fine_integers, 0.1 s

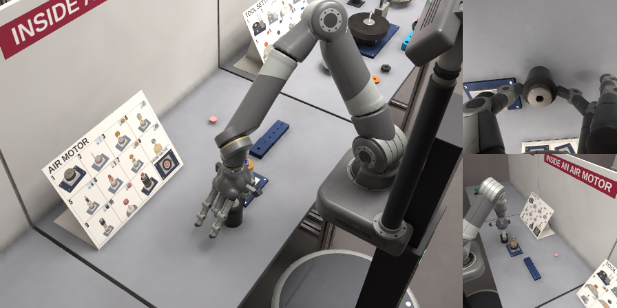R 374 267 63, 0 0 -100, 15 99 0, 58, tips 0 -42 169, 30 115 165, 0 39 169, -30 115 165. Base. Camera -190 1100 1311, 40 -58 -71, -82 -57 1
37400,26718,6279,-2309,-31327,-1,5754,0,-4196,16909,3034,11515,16474,0,3888,16937,-3034,11520,16468,0,0,0

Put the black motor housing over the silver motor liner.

37403,26691,6212,-2321,-31323,3,4293,0,-2434,16295,3034,10715,16974,0,1290,16038,-3034,10720,16968,2,0,-2
